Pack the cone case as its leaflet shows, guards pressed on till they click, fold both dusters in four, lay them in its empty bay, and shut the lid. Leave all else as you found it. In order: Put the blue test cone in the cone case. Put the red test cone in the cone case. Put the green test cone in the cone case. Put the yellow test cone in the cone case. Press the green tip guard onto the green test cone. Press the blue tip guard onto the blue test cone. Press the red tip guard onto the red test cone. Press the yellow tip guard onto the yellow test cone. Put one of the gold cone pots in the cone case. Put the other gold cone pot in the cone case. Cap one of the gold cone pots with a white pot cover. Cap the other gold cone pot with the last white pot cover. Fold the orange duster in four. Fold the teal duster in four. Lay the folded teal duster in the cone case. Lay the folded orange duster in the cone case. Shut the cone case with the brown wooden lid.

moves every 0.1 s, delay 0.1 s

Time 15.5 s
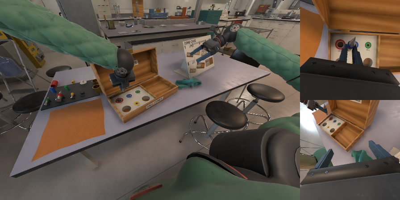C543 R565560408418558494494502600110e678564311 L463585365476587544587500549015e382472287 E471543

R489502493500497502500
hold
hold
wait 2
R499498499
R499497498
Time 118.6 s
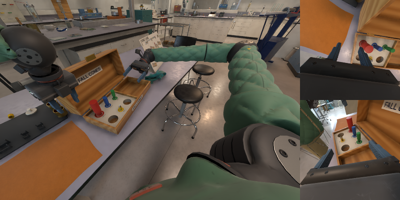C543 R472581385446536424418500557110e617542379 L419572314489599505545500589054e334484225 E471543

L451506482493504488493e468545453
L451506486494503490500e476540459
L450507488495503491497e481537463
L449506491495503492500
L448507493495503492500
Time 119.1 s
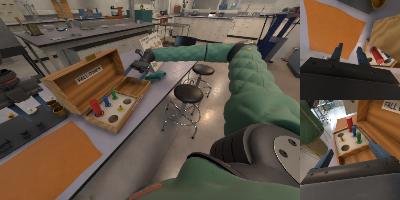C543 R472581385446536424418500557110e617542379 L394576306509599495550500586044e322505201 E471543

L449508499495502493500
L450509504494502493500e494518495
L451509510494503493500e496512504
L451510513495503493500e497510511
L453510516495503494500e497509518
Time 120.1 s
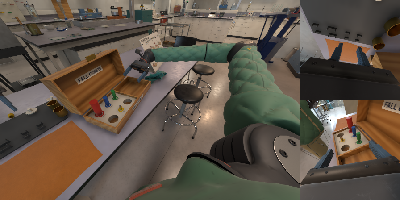C543 R472581385446536424418500557110e618542379 L344586318534591476559500581044e318518207 E471543

L456510521496503495500e502507541
L455511521496503495500e503510545
L456512521496503495500e505510547
L456515521496502495500
L460520520497502496500
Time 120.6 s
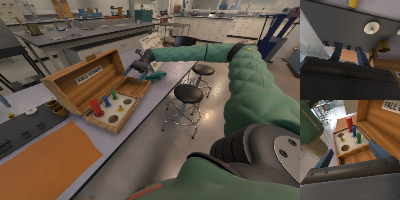C543 R472581385447536424418500557110e618542379 L320593328542584467562500578044e320523226 E471543

L465526519498501498500
L473527516499501500500
L482524512e507517535
L491514506
L498504502
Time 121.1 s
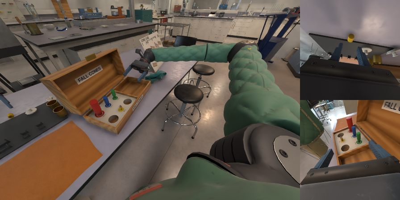C543 R472581384447536424418500557110e618541379 L305606336545582463563500577044e322530239 E471543

hold
L501498499500500500500
hold
L501499499500500500496
L502502498
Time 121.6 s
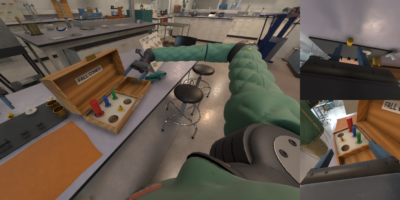C543 R472581384446536424418500557110e618542379 L305606337545582463564500577044e322530240 E471543

L503505497500499500494
L503507496
L503507496
L504507496
L504507497500499500496
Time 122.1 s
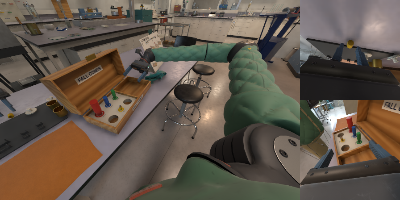C543 R472581384446536424418500557110e618542379 L306610335545582464563500578038e321532238 E471543

L504507496
L504506496
L503504497
hold
hold
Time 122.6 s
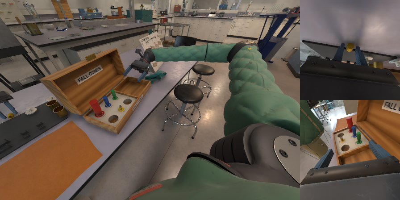C543 R472581384446536424418500557110e618542379 L307613334545582464562500578034e320533237 E471543

L500498499500500500466
hold
hold
hold
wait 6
L501485499e504494509
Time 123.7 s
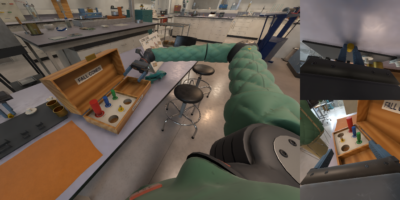C543 R472581384446536424418500557110e618542379 L307613334545582464562500578019e320534237 E471543

L502471498
L511459494
L520457487
L529458482501500501500e498483479
L535463479501499501500e498483476
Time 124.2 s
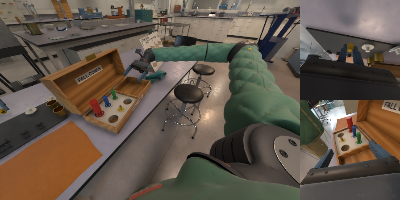C543 R472581384446536424418500557110e618541379 L313597331545582464562500578019e320524228 E471543

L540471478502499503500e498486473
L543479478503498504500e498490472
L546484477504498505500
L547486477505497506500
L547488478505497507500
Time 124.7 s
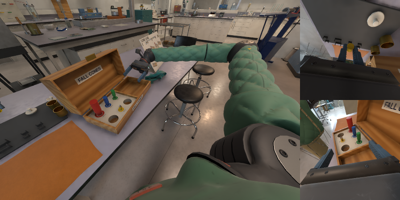C543 R472581385446536424418500557110e618542379 L334586320539587470560501580019e318519209 E471543

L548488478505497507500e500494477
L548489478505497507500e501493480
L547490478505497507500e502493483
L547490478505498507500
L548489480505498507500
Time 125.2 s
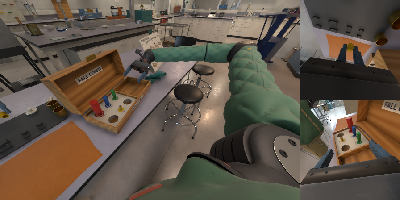C543 R472581385446536424418500557110e618542379 L358581310528594480556501583019e319516196 E471543

L550489483505497507500
L550491486505497507500e504486503
L552491491506497508500
L551491496506497508500
L552493502505497508500
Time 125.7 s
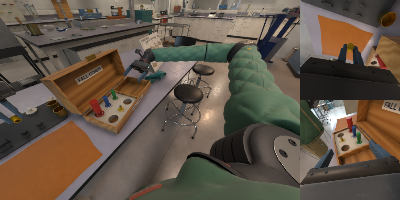C543 R472581385446536424418500557110e618542379 L383577303515598490552501586019e321509196 E471543

L553494508505497508500e513468542
L551494512505498508500e517464547
L551494513505497508500e521463550
L550495514506497509500e525463554
L550496516506497510500e531462559
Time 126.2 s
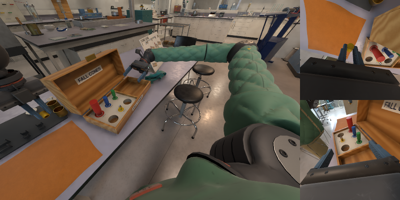C543 R472581385446536424418500557110e617542379 L409574308500600499547501588019e330490218 E471543

L548497520506497510500e537462563
L547499524506497510500e544464566
L543501527506497511500e549466565
L541503530506497512500
L540503531507497514500
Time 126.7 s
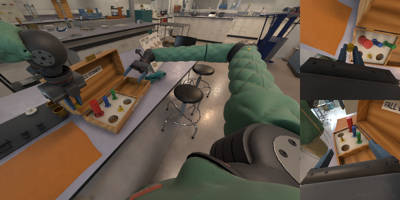C543 R472581385446536424418500557110e617542379 L433574321480598508542501591019e354470250 E471543

L539504531508497514500
L536505528508497516500e571478557
L530507523508498517500e572481550
L524509518508499518500e572485544
L519510514508500518500e568490539
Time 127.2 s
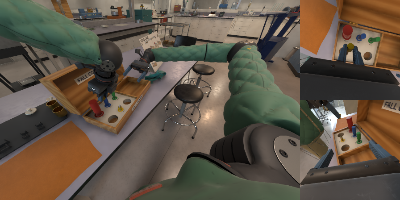C543 R472581384446536424418500557110e617541379 L451578335453586518537501593019e389458276 E471543

L515510511508500518500
L514510510508500518500
L514514509508500518500
L513518509507501517500
L508524506505501511500
